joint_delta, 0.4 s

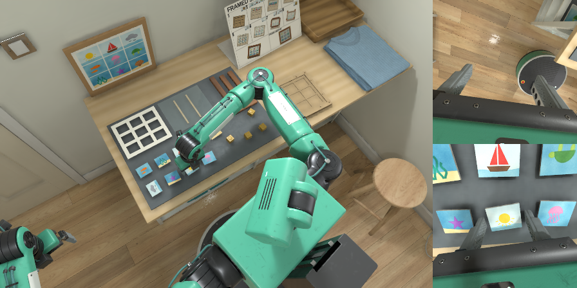R joints 86 19 -93 115 84 -87 101, 442 8 30, 0 0 -100, -9 -100 0, 68. L joints 6 104 12 109 109 -103 22, 423 523 266, 0 0 -100, 0 -100 0, 110. Torso joints 548. Base. Camera 75 247 1188, 29 -30 -91, -67 -74 3

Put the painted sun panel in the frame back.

R500500500499501499499486 B500500500
